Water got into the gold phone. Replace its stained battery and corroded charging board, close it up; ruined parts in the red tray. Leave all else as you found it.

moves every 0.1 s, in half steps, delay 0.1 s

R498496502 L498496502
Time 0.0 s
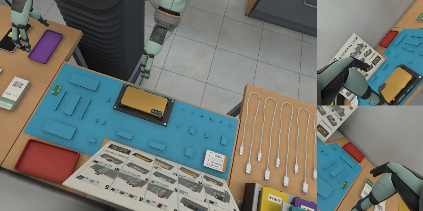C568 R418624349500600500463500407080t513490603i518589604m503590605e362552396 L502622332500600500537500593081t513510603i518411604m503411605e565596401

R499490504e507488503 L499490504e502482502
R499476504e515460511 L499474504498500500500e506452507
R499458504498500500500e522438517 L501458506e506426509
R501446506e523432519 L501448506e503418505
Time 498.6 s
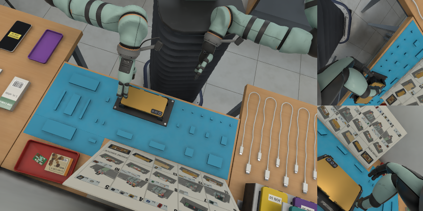C568 R485650324500600500470500405060t513503604i518575605m504576605e429616386 L544653340456506410505401491018t512481605i513439606m506463562e622606345

R504496501
hold
hold
hold
hold
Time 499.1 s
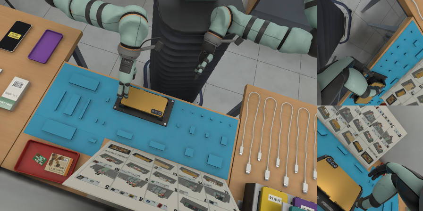C568 R485650324500600500470500405060t513503604i518575605m504576605e429617386 L544653340456506410505401491018t512481605i513439606m506463562e622606345

hold
hold
hold
hold
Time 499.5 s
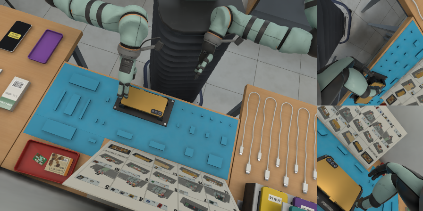C568 R485650324500600500470500405060t513503604i518575605m504576605e429617386 L544653340456506410505401491018t512481605i513439606m506463562e622606345

hold
hold
hold
hold
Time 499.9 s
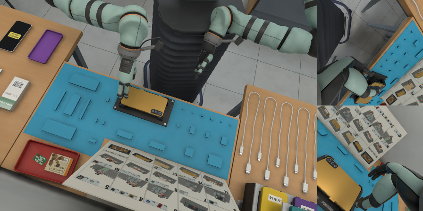C568 R485650324500600500470500405060t513503604i518575605m504576605e429617386 L544653340456506410505401491018t512481605i513439606m506463562e622606345

done
